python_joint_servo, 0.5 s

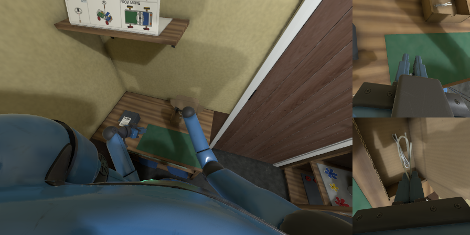R joints -32 23 81 -17 -77 124, 612 43 102, 52 -2 -85, 85 -3 52, 5. L joints 43 -12 123 41 -95 -50, 407 320 127, 58 -35 -74, -34 -92 17, 13. Torso joints 711. Base. Head 14 56. Camera 100 18 825, 54 13 -83, 24 -97 0
right.servo_j([-0.563, 0.394, 1.415, -0.305, -1.350, 2.167])
right.gripper.move(0.005)
left.servo_j([0.746, -0.215, 2.153, 0.713, -1.662, -0.865])
left.gripper.move(0.013)
torso.move(0.711)
base.move(0.000, 0.000, 0.000)
head.move(0.243, 0.976)

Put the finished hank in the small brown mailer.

right.servo_j([-0.563, 0.395, 1.414, -0.306, -1.351, 2.167])
right.gripper.move(0.000)
left.servo_j([0.879, -0.082, 2.038, 0.411, -1.750, -0.298])
left.gripper.move(0.044)
